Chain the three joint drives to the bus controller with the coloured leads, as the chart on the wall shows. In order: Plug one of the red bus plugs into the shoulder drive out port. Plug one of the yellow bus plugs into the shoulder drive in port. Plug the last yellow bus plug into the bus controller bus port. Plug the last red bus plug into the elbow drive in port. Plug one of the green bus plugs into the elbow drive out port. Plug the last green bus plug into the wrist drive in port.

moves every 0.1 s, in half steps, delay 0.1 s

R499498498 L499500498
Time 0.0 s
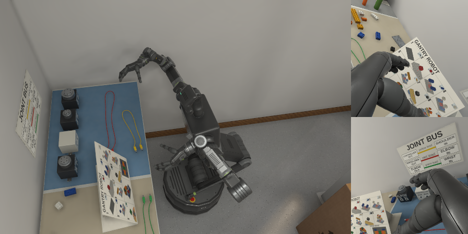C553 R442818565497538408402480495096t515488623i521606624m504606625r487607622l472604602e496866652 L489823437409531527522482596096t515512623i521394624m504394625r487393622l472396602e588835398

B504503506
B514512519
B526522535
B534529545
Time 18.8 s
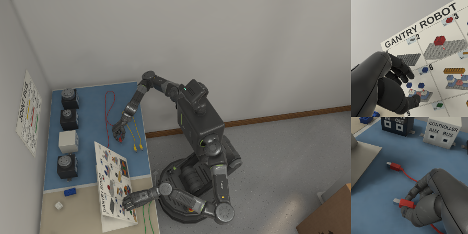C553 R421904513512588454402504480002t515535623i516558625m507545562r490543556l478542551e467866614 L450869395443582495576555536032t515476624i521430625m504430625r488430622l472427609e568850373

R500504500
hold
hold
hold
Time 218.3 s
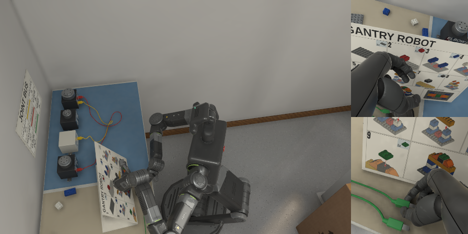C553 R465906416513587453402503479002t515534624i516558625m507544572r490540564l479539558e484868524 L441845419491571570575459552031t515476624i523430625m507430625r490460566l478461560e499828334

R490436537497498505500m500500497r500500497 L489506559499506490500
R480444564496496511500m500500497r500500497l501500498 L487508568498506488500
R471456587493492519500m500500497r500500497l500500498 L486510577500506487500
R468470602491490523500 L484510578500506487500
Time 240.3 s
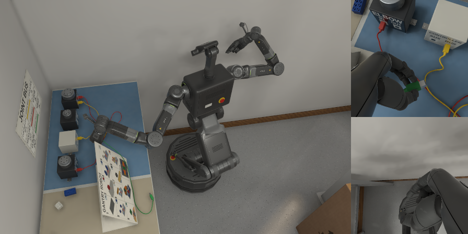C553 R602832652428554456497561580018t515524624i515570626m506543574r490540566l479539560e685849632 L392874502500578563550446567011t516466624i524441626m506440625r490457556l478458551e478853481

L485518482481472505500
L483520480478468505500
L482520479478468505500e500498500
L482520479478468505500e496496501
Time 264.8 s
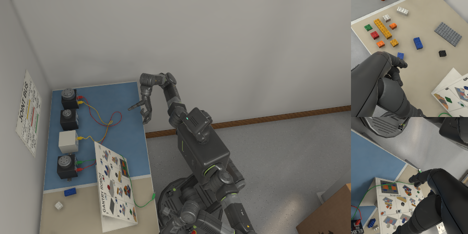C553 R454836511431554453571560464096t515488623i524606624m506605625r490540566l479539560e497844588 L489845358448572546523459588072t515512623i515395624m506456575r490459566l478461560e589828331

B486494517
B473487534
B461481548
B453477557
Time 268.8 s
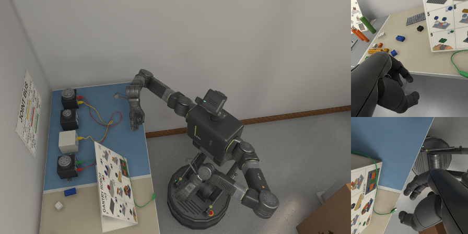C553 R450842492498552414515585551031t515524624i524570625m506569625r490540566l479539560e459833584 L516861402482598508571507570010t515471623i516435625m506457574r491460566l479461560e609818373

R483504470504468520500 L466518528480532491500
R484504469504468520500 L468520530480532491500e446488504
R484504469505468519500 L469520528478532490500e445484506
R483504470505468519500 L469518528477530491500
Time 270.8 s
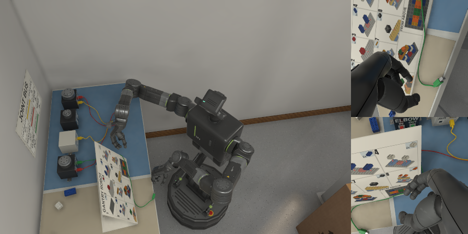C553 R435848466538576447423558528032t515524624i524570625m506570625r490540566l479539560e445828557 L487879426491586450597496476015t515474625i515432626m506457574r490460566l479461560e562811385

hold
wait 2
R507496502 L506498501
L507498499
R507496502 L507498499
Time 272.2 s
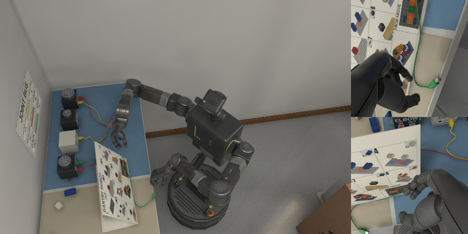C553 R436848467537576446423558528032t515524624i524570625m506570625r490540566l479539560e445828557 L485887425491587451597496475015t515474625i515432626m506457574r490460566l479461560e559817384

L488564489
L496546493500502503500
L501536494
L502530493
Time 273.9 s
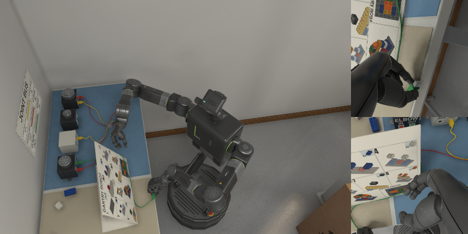C553 R436848467537576447423558528032t515524624i524570625m506570625r490540566l479539560e445828557 L481906422489586451596497473003t515466625i516440626m506457574r490460566l479461560e556830383

Lt502480492i503519492m500500497l501500497
L504486502t502479492i503520492r500500497
L505462506m500500497r500500497l501499497
L502444509502494499500m500500497r500500497
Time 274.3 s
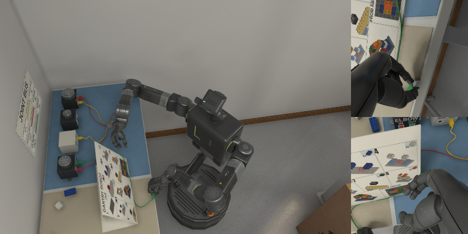C553 R436848467537576447423558528032t515524624i524570625m506570625r490540566l479539560e445828557 L481905422489587451596497473001t515464624i516441625m506456572r490460563l479461557e556829383

L498438510507484496500m500500497l500500498
L494452508513474497500m500500497r500500497l500500498
L490468503517466496500
L487484500516464494500m500500497r500499497l500499498
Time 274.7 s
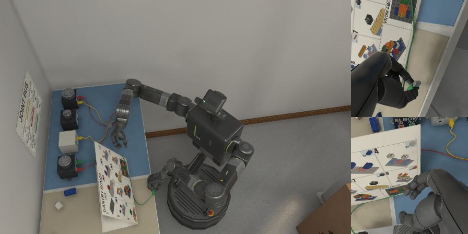C553 R436848467537576446423558528032t515524624i524570625m506570625r490540566l479539560e445828557 L480895424495589454598496482001t515464624i516441625m507456568r490460560l479460555e556823385

L487490497518462493500
L487490497516462494500m500500497r500499498l500499498
L487490497517462496500
L489490499517462496500
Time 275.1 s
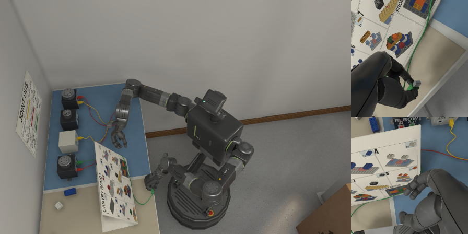C553 R436848467537576447423558528032t515524624i524570625m506570625r490540566l479539560e445828557 L478893424509594466599493507001t515464624i516441625m507456565r490459558l479459553e552823387

L490492498517462496500m500499498r499499499l500499499
L489492496517462496500
L487492497519464495500
L489490496518464493500
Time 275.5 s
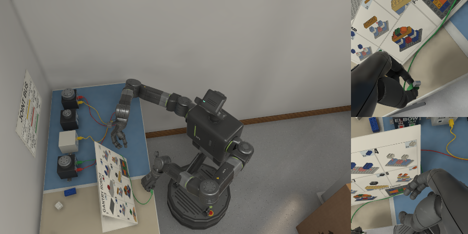C553 R436848467537576447423558528032t515524624i524570625m506570625r490540566l479539560e445828557 L476892424519596481594487531001t515464624i516441625m507455563r490458556l478458551e549824390

L490490498516464494500
L490490498517462496500
L490492498517462496500
L490492498519462495500
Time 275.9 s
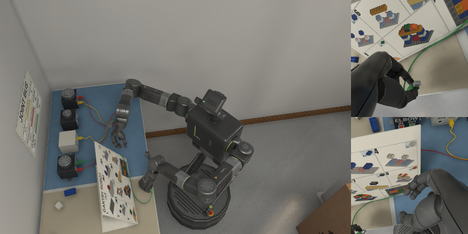C553 R436848467537576447423558528032t515524624i524570625m506570625r490540566l479539560e445828557 L473891424526597499583478552001t515464624i516441625m507455563r490458556l478458551e546826392

L490492498518462493500
L492492496516464494500
L492492496517464496500
L492492496517464496500
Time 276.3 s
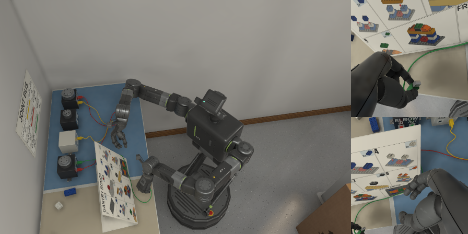C553 R436848467537576447423558528032t515524624i524570625m506570625r490540566l479539560e445828557 L471889424528594518566468568001t515464624i516441625m507455563r490458556l478458551e544828394

L492492496517462496500
R505498496 L493492498518462493500
R508502494 L493492498519462495500
R511506488 L493492498517464496500
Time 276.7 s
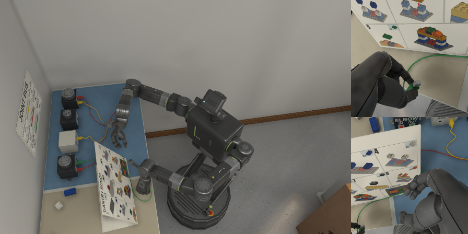C553 R436848466537576446423558528032t515524624i524570625m506570625r490540566l479539560e445827557 L469888424524590536545457578001t515464624i516441625m507455563r490458556l478458551e542830395

R516508484 L495494497517464496500
R517508480 L493494498518462493500
R519510479 L493492498518462493500
R519512476 L493492498517464496500
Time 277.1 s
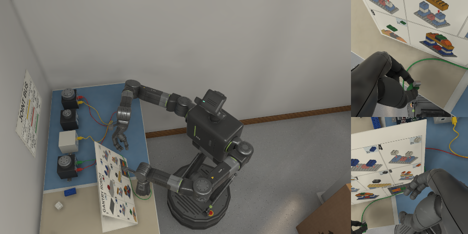C553 R438850463537576446423557528032t515524624i524570625m506570625r490540566l479539560e444828555 L466887425516584552523445581001t515464624i516441625m507455563r490458556l478458551e541832396

R522516474e495496481 L493492498517464496500
R525516471e493494480 L496494498519462495500
R525514471 L496494498519462495500
R524516470 L496494498516462494500t504480492r500499499
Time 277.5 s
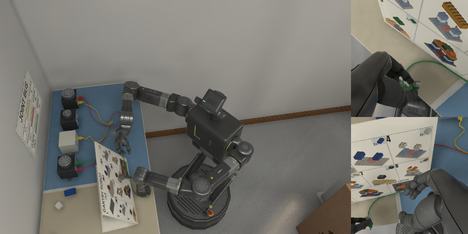C553 R442853458537576447423558528032t515524624i524570625m506570625r490540566l479539560e443827551 L464885425504576565500435576001t515464624i516441625m507455563r490458556l478458551e541833397

R524514470 L494492499516464494500
R524516470 L494494502519464495500
R524516472 L496494501519462495500
R525516471 L494492499517462496500
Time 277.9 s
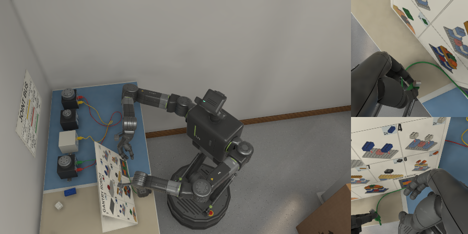C553 R446856452537576447423558528032t515524624i524570625m506570625r490540566l479539560e442827546 L462884425489568573479427565001t516464624i516441625m507455563r490457556l478458551e541835396

R524514472 L494492499517462496500
R521514472 L496494501519462495500
R519512476 L497494503519464495500
R519510479 L496492501517464496500
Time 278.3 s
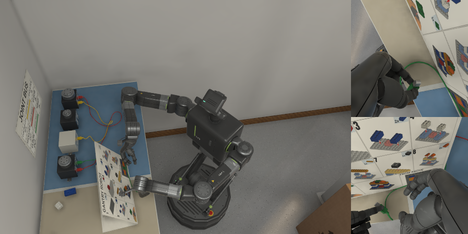C553 R450860447537576447423558528032t515524624i524570625m506570625r490540566l479539560e441828540 L460883425472559575461421547001t516464624i516441625m507455563r490457556l478458551e542838394

R517508483 L496492501517464496500
R516508484 L497494503516468494500
R513506487 L498494504515474496500
R508502491 L500494503509482498500
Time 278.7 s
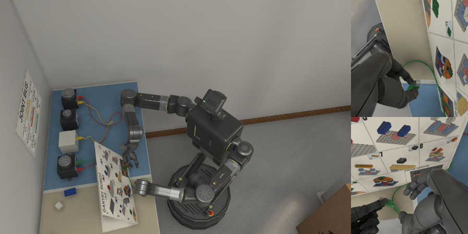C553 R453862443537576447423558528032t515524624i524570625m506570625r490540566l479539560e440829536 L458882426455552573449418527001t516464624i516441625m507455563r490457556l478458551e544840392

hold
L503498500
hold
hold
R503514487504498505500
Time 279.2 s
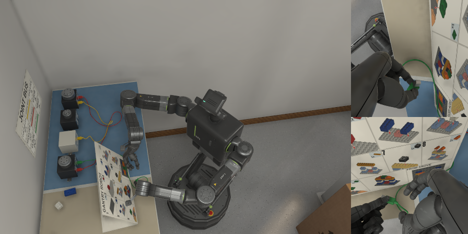C553 R454863442537576447423558528032t515524624i524570625m506570625r490540566l479539560e440829535 L457882426450550571446418520001t516464624i516441625m507455563r490457556l478458551e545841392

R501532476508496506500 Lt502481493
R499548464512494505500
R498552463512494505500e500508453
R503548466509494505500
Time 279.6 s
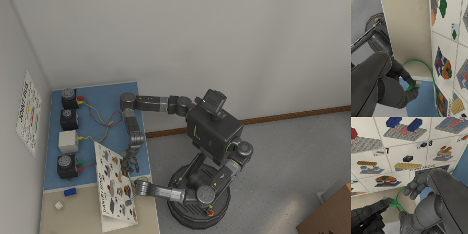C553 R453869438537579451421554529032t515524624i524570625m506570625r490540566l479539560e440830530 L457882426450550571446418520001t516464624i516441625m507455563r490457556l478458551e545841392

R509536477505496503500
R513528484
R513524487
R515522487
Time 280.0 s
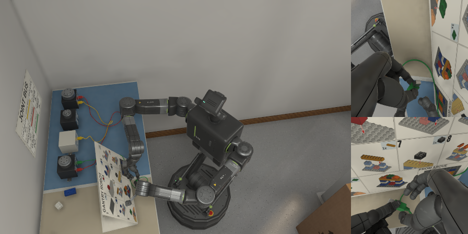C553 R454877432536582456419551529032t515524624i524570625m506570625r490540566l479539560e440832523 L457882426450550571446418520001t515464624i516441625m507455563r490457556l478458551e545841392

R513520487
R509512492
hold
hold
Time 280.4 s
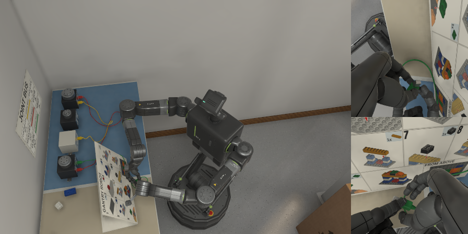C553 R456882430536582456419551529032t515524624i524570625m506570625r490540566l479539560e440834520 L457882426450550571446418520001t515464624i516441625m507455563r490457556l478458551e545841392

hold
R503498500498502504500t500505500i500495500m500495500
R503498497497504505500
Ri500495500
Rt500504500i500495500m500495500
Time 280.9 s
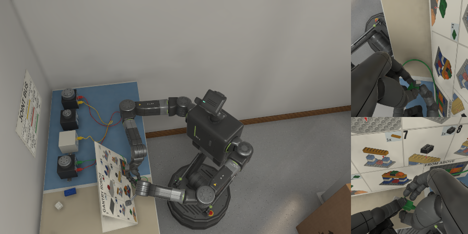C553 R455882430534582455419550529025t515527624i524567626m506567625r490540566l479539560e440834520 L457882426450550571446418520001t515464624i516441625m507455563r490457556l478458551e545841392

Rt500504500i500495500
Ri500495500m500495500
Rt500504500i500494500m500495500
Rt500504500i500496500m500495500
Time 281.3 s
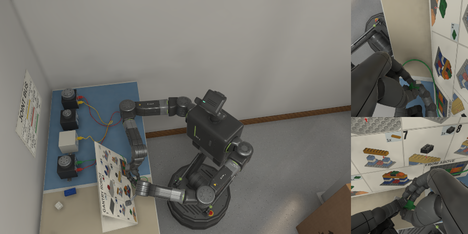C553 R456882430534582454418550529015t515531624i524561626m506561625r490540566l479539560e440834520 L457882426450550571446418520001t515464624i516441625m507455563r490457556l478458551e545841392

Rt500501499i500498499m500499499
Rt500507498i499496498m500498498r500500499l500500499
Rt501512496i499494497m500496497r500500497l500500497
Rt501514496i498493498m500495498l501500497
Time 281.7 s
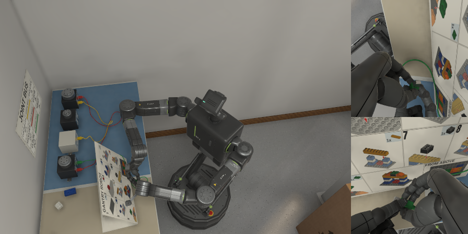C553 R455882430534582454419550530013t515532624i524560625m506560625r490540565l479539559e440834520 L457882426450550571446418520001t515464624i516441625m507455563r490457556l478458551e545841392

Rm500494498r500500497
Rr500500497l501501498
Rl500500498
Rr500500497l500500498
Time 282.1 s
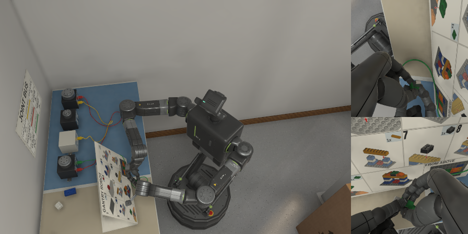C553 R456882430534582454419550530012t515533624i523560626m507560625r490540562l479540556e440834520 L457882426450550571446418520001t515464624i516441625m507455563r490457556l478458551e545841392

Rr500500497l500500498
Lt502486495i503515494
Rr500501497l500501498 Lt501495499i501505499
Lt500501500i500499500
L504496499t500501500i499499500
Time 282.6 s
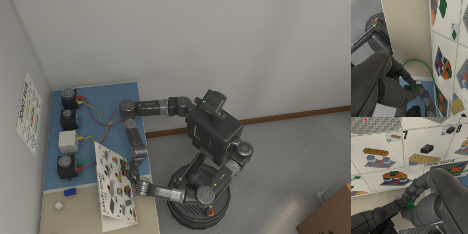C553 R456882430534582454418550530012t515533624i523560626m507560625r491540558l479540553e440834520 L457882426450550571446418520002t515465624i516441625m507455563r490457556l478458551e545841392

Rr499501499l500501498 Lt500502500i499498500
Lt500502500i500498500
L503498500t500506500i500495500m500500502r500501501l500501501
Rr500502499 Lt500509500i500491500r500501502l500500503
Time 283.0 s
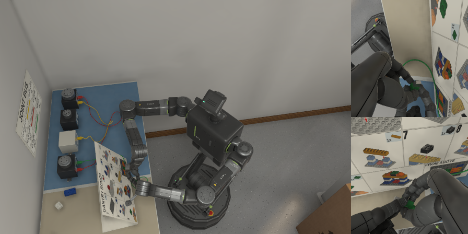C553 R456882430534582454418550529012t515533624i523559626m507560625r490541557l478541551e440834520 L457881426450550571446418520006t515467625i515438626m507455563r490457556l478458551e546841391

Li500493500m500501507r500500505l500501504
Lm500501504r500501504l501502506
Lm500501508r500502507
Lt500501500r500501505l501501502
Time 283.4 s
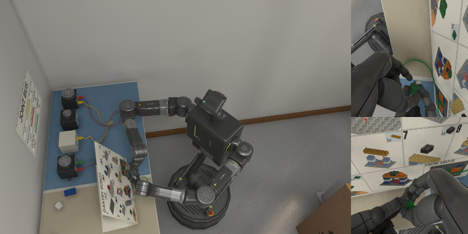C553 R456882430534582454418550529012t515533624i523559626m507560625r490543556l478542551e440834520 L457881426450550571446418520017t515475625i515430626m507456568r490458560l478459555e546841391

Lm499500505r500501505l500500502
Lr500500502
L504496499
hold
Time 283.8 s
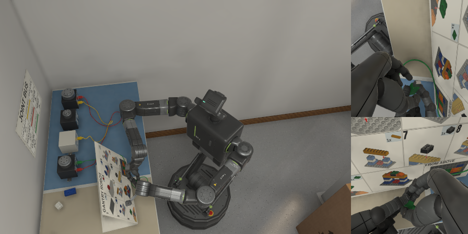C553 R456882430534582454418550530012t515533624i523559626m507560625r490543556l478542551e440834520 L457881426450550571446418520018t515476625i516430626m506456574r490460566l478460559e545841391

L503496497
L505496496l501501501
R501496504 L506494495
R496492524501502502500 L506494495
R489486549 L506494495
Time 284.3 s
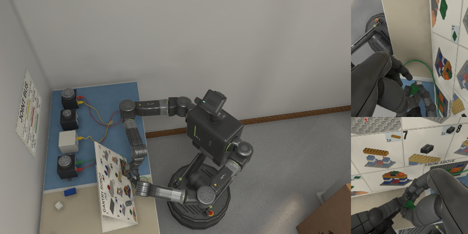C553 R455882430534582454418550530012t515533624i523559626m507560625r490543556l478542551e440834520 L457881425450550571446418520018t515476625i516430626m506456574r490460566l479461559e546841391

R480480576501504504500 L506494495
R474476594501506504500 L509492495
R471474602503506503500 L509492495
R469474604501506502500 L509492492
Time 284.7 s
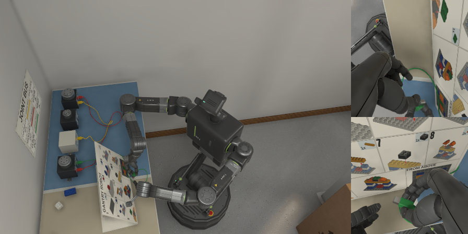C553 R452879443530583454418548532012t515533624i523559626m507560625r490543556l478542551e440833533 L458880424450550571446418520018t515476625i516430626m506456574r490460566l479461560e547841390

R467476603503508503500 L508492491
R467476603504510505500 L508492491
R465480602505512506500 L508492491
R461484600504514507500 L511492491
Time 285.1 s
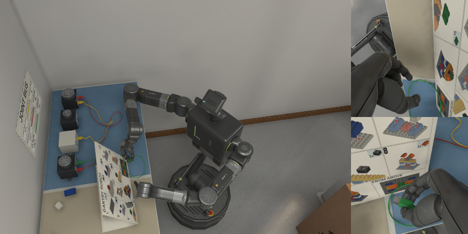C553 R444874464526584453419546537012t515533624i523559626m507560625r490543556l478542551e443833554 L459879422450550571446418520018t515476625i516430626m506456574r490460566l479461560e548840389

R457488601505518509500 L511492491
R454492598506520510500 L511490491
R452496595507524512500 L509490489
R449500592506526513500 L509492489
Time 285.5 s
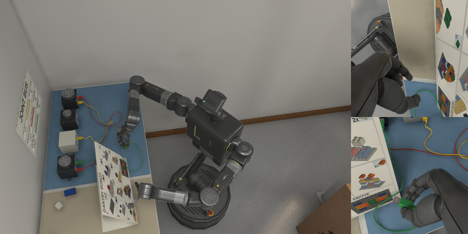C553 R435872484516587453422540548012t515533624i523559626m507560625r490543556l478542551e451834572 L461878421450550571446418520018t515476625i516430626m506456574r490460566l479461560e549840388

R445502593507530515500 L509492489
R445506590508532516500 L508492491
R441508588510534518500 L508492491
R441510586508534519500 L509492492
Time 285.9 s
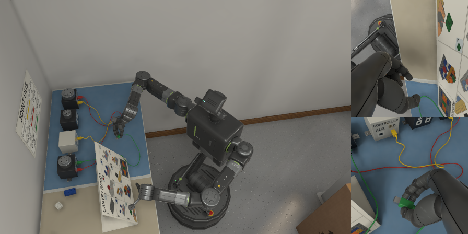C553 R423873503498590456429530564012t515533624i523559626m507560625r490543556l478542551e459836583 L462877419450550571446418520018t515476625i516430626m506456574r490460566l479461560e550839387

R440512584508534519500 L509492492
R441512583508534516500 L508492494
R441512583508534516500e517506520 L506494495
R441510583508534519500e516508516 L506494495e502490499
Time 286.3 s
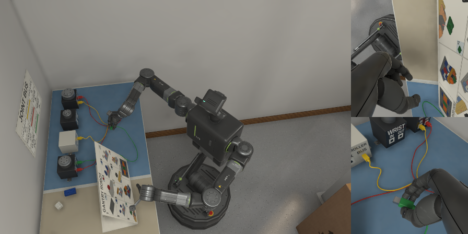C553 R410876520478591464443518580012t515533624i523559626m507560625r490543556l478542551e465836589 L463875417450550571446418520018t515476625i516430626m506456574r490460566l479461560e551839386

R441512583508534519500 L506494495
R441510583508534519500 L506492495
R443514581508534516500 L508498494
R443510576508534516500 L506496495
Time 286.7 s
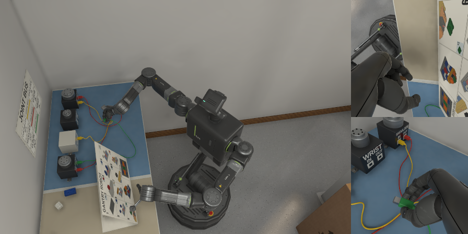C553 R397879537460589476462508592012t515533624i523559626m507560625r490543556l478542551e467837592 L464875416450550571446418520018t515476625i516430626m506456574r490460566l479461560e552837386

R453508563507528515500 L505494496
R466506547506520510500 L505496496
R483502527504510507500
R495498509
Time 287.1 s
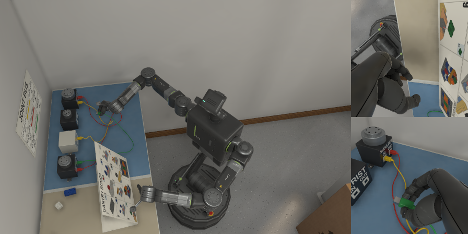C553 R387881551449585489480501598012t515533624i523559626m507560625r490543556l478542551e467837591 L464874415450550571446418520018t515476625i516430626m506456574r490460566l479461560e553837385

hold
R503496500
hold
R493502498500502497500
